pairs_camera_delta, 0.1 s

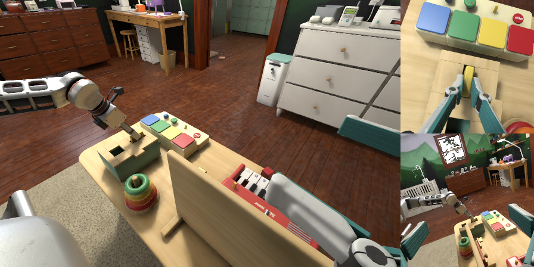R 116 14 180, -62 -45 64, 78 -34 52, 144. L -268 4 719, 29 48 83, 77 40 -50, 15. Camera 1091, 0 -77 -64

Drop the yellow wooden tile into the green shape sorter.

R: position x=+0 y=+0 z=+0 | L: position x=+0 y=-1 z=-1 grip=+40
